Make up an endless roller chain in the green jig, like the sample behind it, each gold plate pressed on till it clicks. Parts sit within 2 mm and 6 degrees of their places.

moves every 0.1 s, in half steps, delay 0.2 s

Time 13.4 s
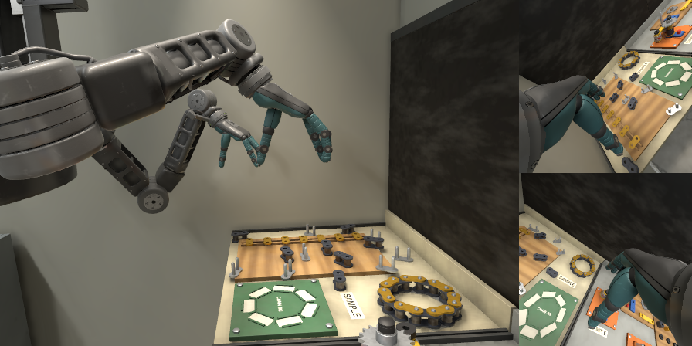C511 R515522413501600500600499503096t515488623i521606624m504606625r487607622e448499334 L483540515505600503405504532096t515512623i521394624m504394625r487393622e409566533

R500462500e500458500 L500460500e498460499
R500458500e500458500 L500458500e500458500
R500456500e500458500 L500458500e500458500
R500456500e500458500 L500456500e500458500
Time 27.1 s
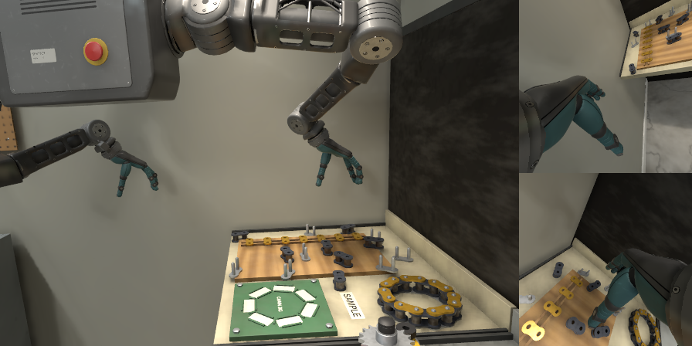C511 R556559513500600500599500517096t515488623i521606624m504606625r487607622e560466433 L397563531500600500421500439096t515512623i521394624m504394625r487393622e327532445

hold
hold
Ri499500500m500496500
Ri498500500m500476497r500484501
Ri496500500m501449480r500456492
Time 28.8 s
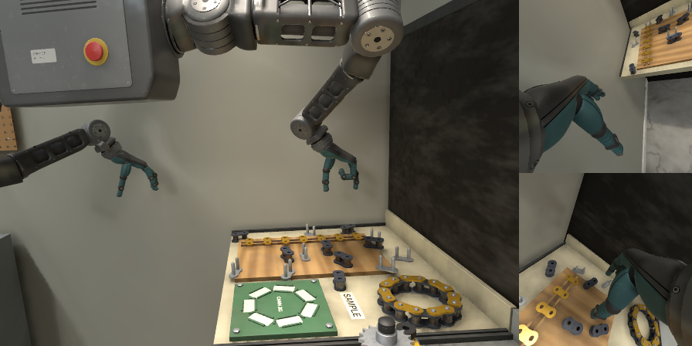C511 R559563507500600500600500508049t515502624i515589625m506544575r490540567e560463435 L397563531500600500421500439096t515512623i521394624m504394625r487393622e327532445

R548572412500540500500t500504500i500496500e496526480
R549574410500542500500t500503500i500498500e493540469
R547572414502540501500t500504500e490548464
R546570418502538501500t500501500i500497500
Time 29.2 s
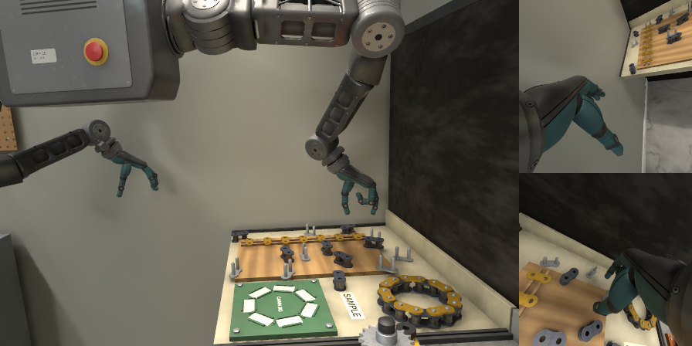C511 R569579489499600501598501479036t515511624i515581626m506544575r490540567e560463434 L397563531500600500421500439096t515512623i521394624m504394625r487393622e327532445

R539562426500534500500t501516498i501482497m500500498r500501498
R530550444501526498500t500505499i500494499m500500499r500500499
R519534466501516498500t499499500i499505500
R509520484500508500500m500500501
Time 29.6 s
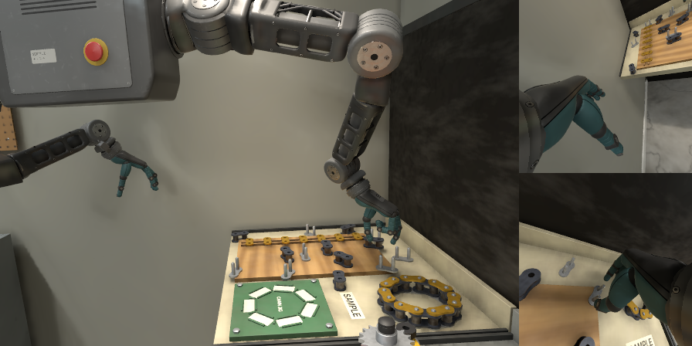C511 R579593473499600502589502454021t516520624i516570624m506544574r490540566e557474426 L397563531500600500421500439096t515512623i521394624m504394625r487393622e327532445

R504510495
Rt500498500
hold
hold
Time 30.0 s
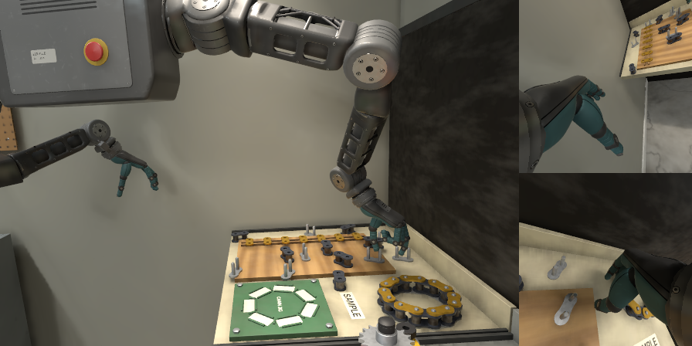C511 R580597470499600502586502449030t515516624i515579625m506544574r490540566e555479423 L397563531500600500421500439096t515512623i521394624m504394625r487393622e327532445

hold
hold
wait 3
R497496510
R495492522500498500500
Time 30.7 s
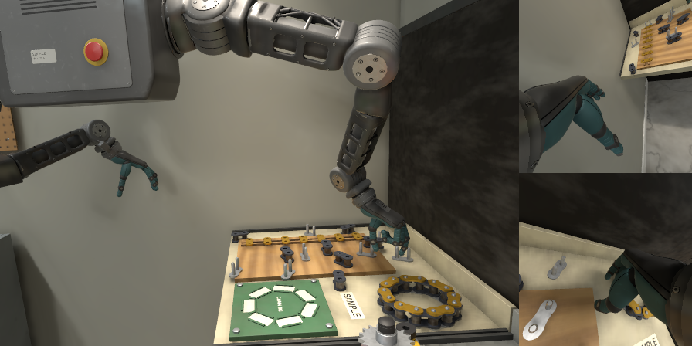C511 R580597470500600502586502449031t515515624i515579625m506544574r490540566e555479423 L397563531500600500421500439096t515512623i521394624m504394625r487393622e327532445

R489492543500496500500
R482494559498496499500
R477498575497494501500
R477500581499494502500
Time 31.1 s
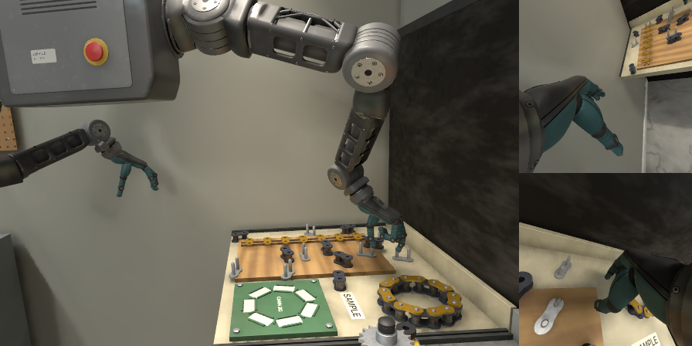C511 R579596474500600502587501450031t515515624i515579625m506544574r490540566e555482423 L397563531500600500421500439096t515512623i521394624m504394625r487393622e327532445

R481502569500494500500
R485506550
R491508529500498500500
R498506512500498500500
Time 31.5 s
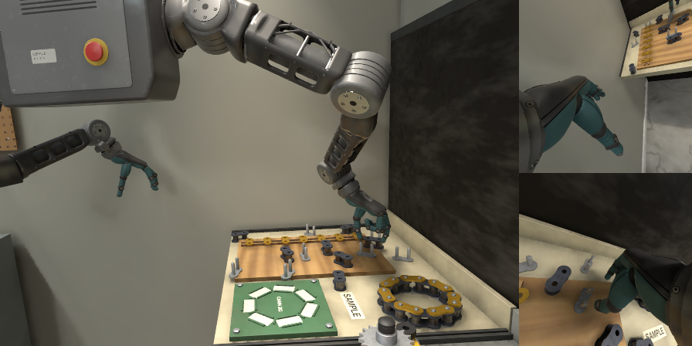C511 R574595490499600501589501454031t515515624i515579625m506544574r490540566e550494427 L397563531500600500421500439096t515512623i521394624m504394625r487393622e327532445

R501502503
hold
hold
hold
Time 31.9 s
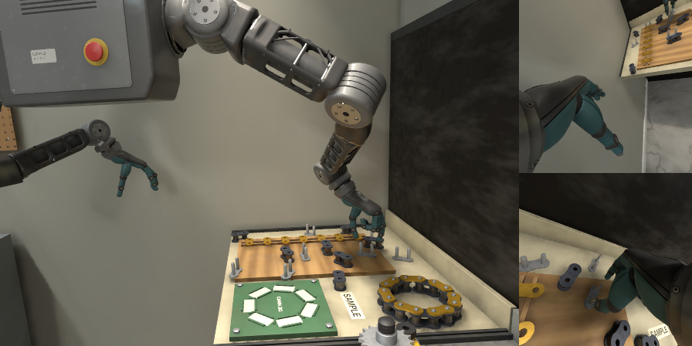C511 R573597494499600501589501455031t515515624i515579625m506544574r490540566e549498429 L397563531500600500421500439096t515512623i521394624m504394625r487393622e327532445

R500500500
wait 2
R500510500500498500500
R498522499500496500500
R498528499
R500530500t500501500i500499500
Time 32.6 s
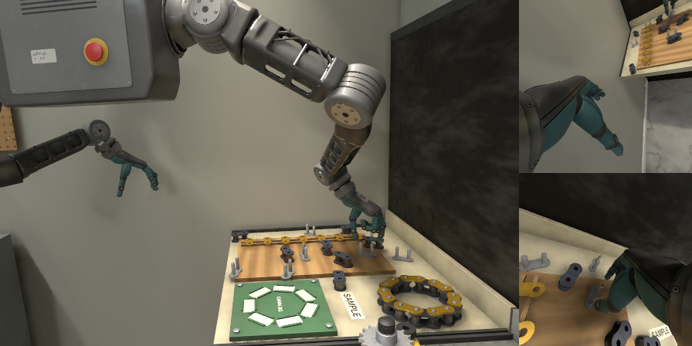C511 R573598494499600501590501456031t515515624i515579625m506544574r490540566e548498429 L397563531500600500421500439096t515512623i521394624m504394625r487393622e327532445

R499524502t501506500i501495500m500500499e493512508
R500516500t500501500i500499500m501500500
Rt500505500i500496500m500500499
Rt500499500i500501500m500500501
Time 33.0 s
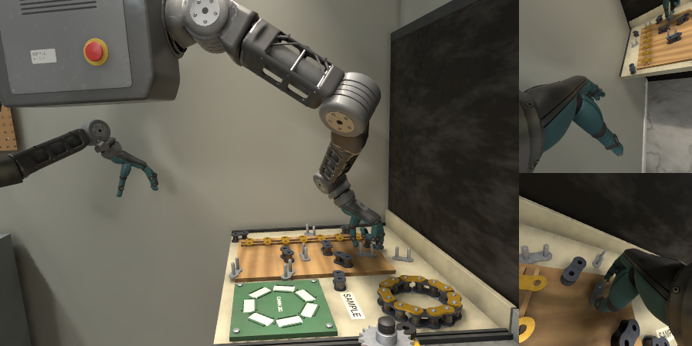C511 R573603494499600501590501457027t515518624i515576625m506544574r490540566e546502430 L397563531500600500421500439096t515512623i521394624m504394625r487393622e327532445

R500502500i500495500
hold
hold
Rt500502500i500499500
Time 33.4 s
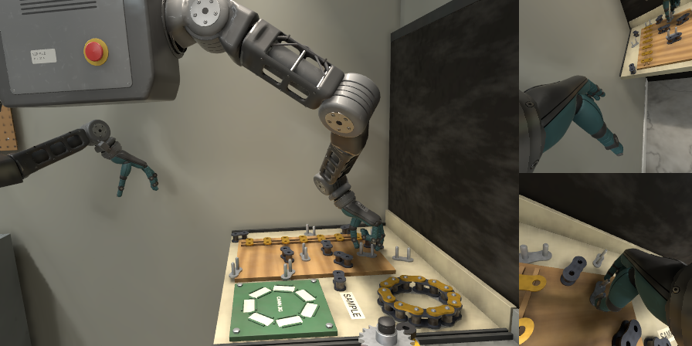C511 R573604494499600501590501457026t515518624i515574625m506543574r490540566e546502431 L397563531500600500421500439096t515512623i521394624m504394625r487393622e327532445

Rt500507499i500495499m500500498r500500499
Rt500511498i501491498m500500497r500500497
Rt501511498i502489498m500500497
Rt501511499m500500497r500500497
R500498500i501489498m500500497r500500497
Rm500500497
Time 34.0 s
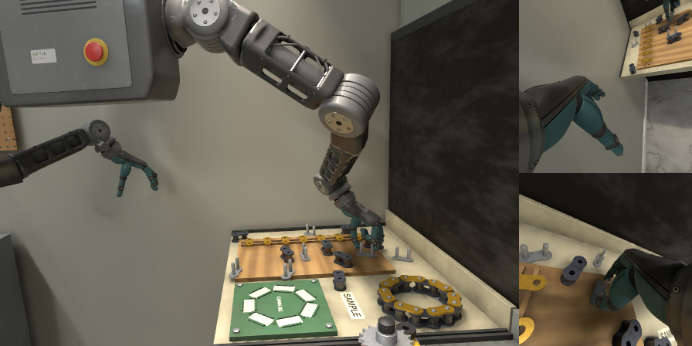C511 R573604494499600501590501457022t515520624i515572625m506543572r490540563e546502431 L397563531500600500421500439096t515512623i521394624m504394625r487393622e327532445

Rm500500497r500501497
R500498500
R500486500t501511498m500500497r500501497
R500472500
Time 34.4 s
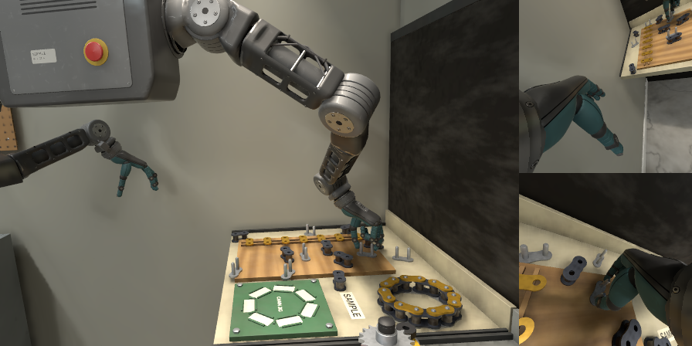C511 R573604494499600501590501457022t515520624i515571625m506544568r490540560e546502431 L397563531500600500421500439096t515512623i521394624m504394625r487393622e327532445

R498450499500498500500m500500497r500501498
R491436495500496500500
R474446483497488501500
R451468470497478501500m500501499r500501499
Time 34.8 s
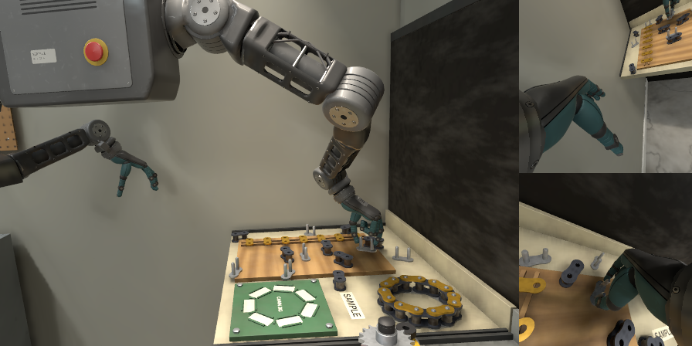C511 R573598494499600501590501457022t515520624i515572625m506544565r490541557e549498429 L397563531500600500421500439096t515512623i521394624m504394625r487393622e327532445

R424486456497468503500
R404496445495460503500
R396500438495456503500
R390502437495456503500
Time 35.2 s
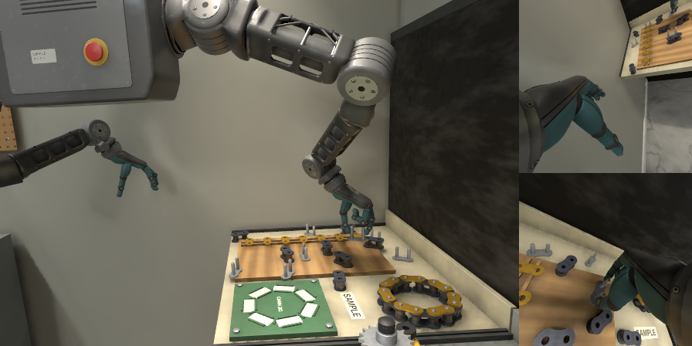C511 R563590488498600500596501472023t515520624i515572625m506544563r490543556e554485425 L397563531500600500421500439096t515512623i521394624m504394625r487393622e327532445

R390502435496454501500
R390500435496454501500
R390500435496454501500
R388500436496454501500e482526471
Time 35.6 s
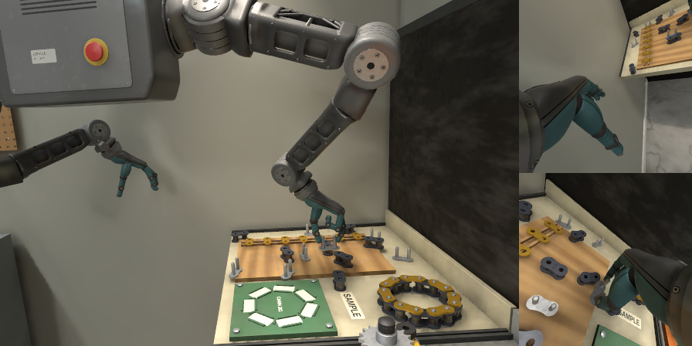C511 R540590474499600496600501505023t515520624i515572625m506545563r490543556e555479423 L397563531500600500421500439096t515512623i521394624m504394625r487393622e327532445

R388502436494454500500
R391500439494454500500
R399500442496458499500
R412502448498464499500
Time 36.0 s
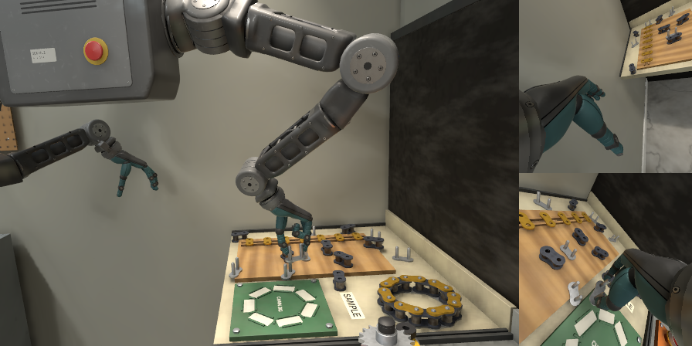C511 R516590460501600492592502539023t515520624i515572625m506545563r490543556e552484416 L397562531500600500421500439096t515512623i521394624m504394625r487393622e327532445

R437512462498474499500
R461522477498484499500
R482538490500492500500
R497548497
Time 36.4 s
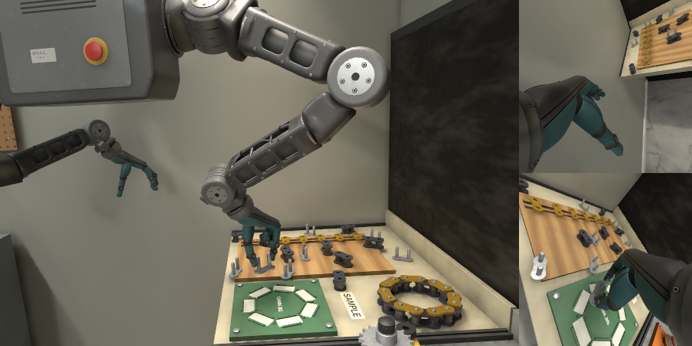C511 R497591449505599490579502561023t515520624i515572625m506545563r490543556e545492408 L397563531500600500421500439096t515512623i521394624m504394625r487393622e327532445

R502540501
R502526501
R500514500
R500504500
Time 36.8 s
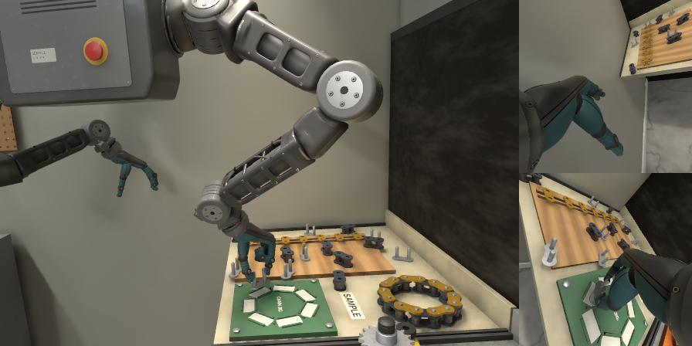C511 R495599447506599490577502564023t515520624i515572625m506545563r490543556e540497405 L397563531500600500421500439096t515512623i521394624m504394625r487393622e327532445

hold
hold
hold
hold
hold
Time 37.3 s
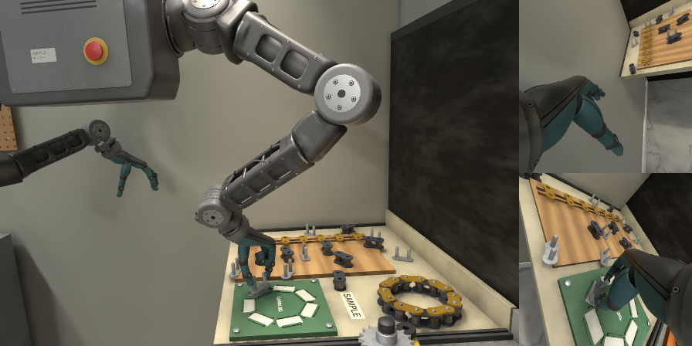C511 R495601447505599490577502564023t515520624i515572625m506545563r490543556e540498405 L397563531500600500421500439096t515512623i521394624m504394625r487393622e327532445

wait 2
R500506500502498501500
R500510500
R500510500503500499500
R499508502
R499504502504500501500
R499502502505500506500
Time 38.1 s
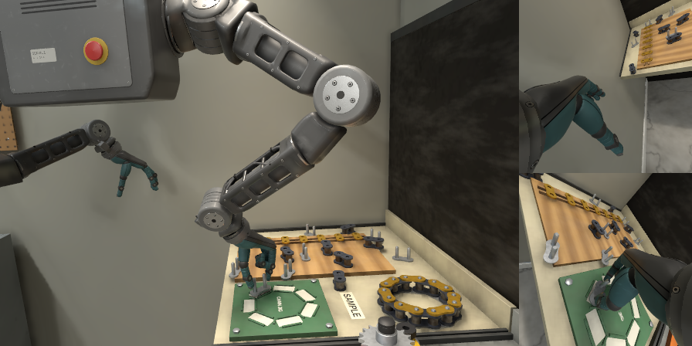C511 R495603447506599492576501565023t515520624i515572625m506545563r490543556e539499405 L397563531500600500421500439096t515512623i521394624m504394625r487393622e327532445

R503502497510500509500
R504504495514500510500t500508499i501492499
R504504495508500507500t500503500i500497500
Rt500499500i500501500
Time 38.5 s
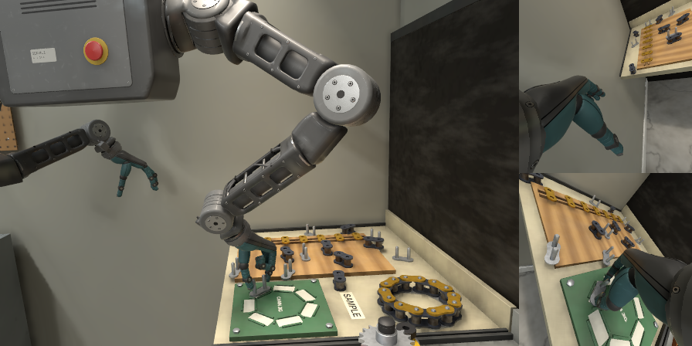C511 R495604448502600496576501565023t515520624i515571625m506545563r490543556e540498405 L397563531500600500421500439096t515512623i521394624m504394625r487393622e327532445

Rt500497500i500503500
Rt500495500i500505500
Rt500495500i500506500m500499505r500498504
R500500500t500497500i500504500m500500506r500497506
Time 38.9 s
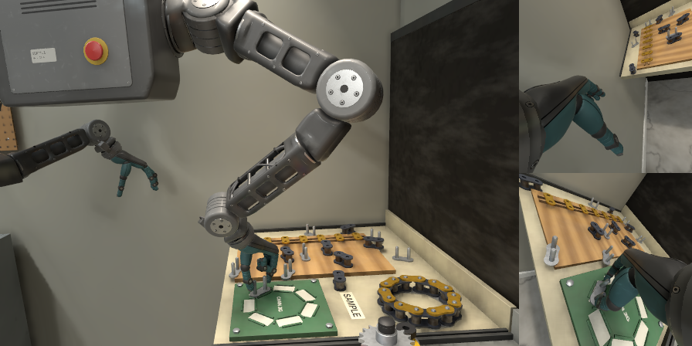C511 R495604447499600500576501565025t515518625i515574625m506545563r490543556e540497405 L397563531500600500421500439096t515512623i521394624m504394625r487393622e327532445

Rm500500506r500497507
R500498500m500500506r500499506
R500490500t500501500m500499505e510494509
R500480500r500501503
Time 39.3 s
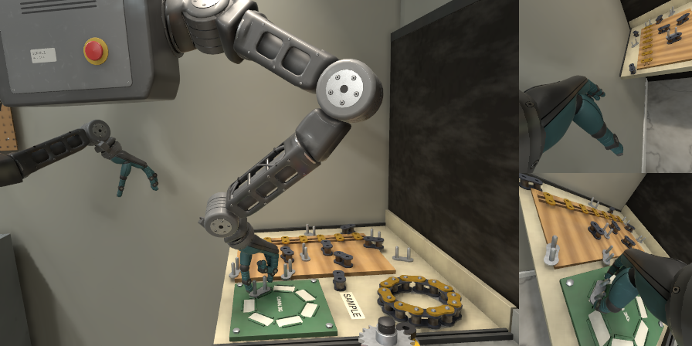C511 R495604447499600500576501565032t515514625i515579625m506544569r490540561e540497405 L397563531500600500421500439096t515512623i521394624m504394625r487393622e327532445

R498466506500496500500
R495456511500492500500
R485464527500484500500
R474480542500476500500
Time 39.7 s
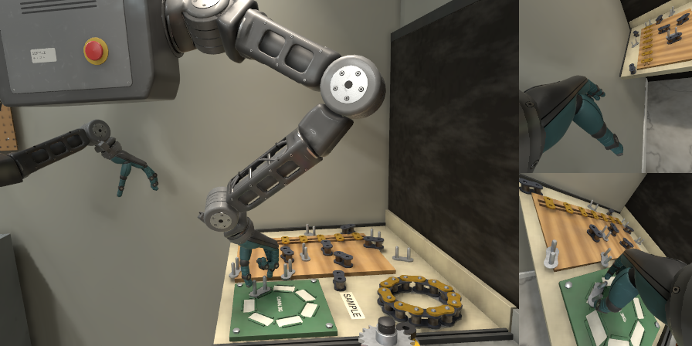C511 R495600448499600500576501566031t515515625i515579625m506543574r490540566e543494406 L397563531500600500421500439096t515512623i521394624m504394625r487393622e327532445

R463494560500466500500
R455500572500458500500
R453500578500454500500
R456500574499456502500
